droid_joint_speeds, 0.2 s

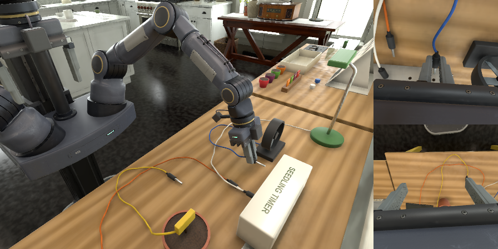R joints -18 6 16 92 -18 93 34, 355 -131 349, 0 0 -100, 0 100 0, 110. L joints 2 56 1 65 -28 41 9, 688 221 50, 35 -2 -94, 7 100 0, 13. Torso joints 525. Base. Camera 833 -281 529, -51 64 -58, 80 60 -3

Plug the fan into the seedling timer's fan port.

[0.00, 0.00, 0.00, 0.00, 0.00, 0.00, 0.00, 0.00, 0.01, 0.19, 0.04, -0.37, 0.04, 0.17, -0.10, 1.00, 0.000, 0.000, 0.000, 0.00]
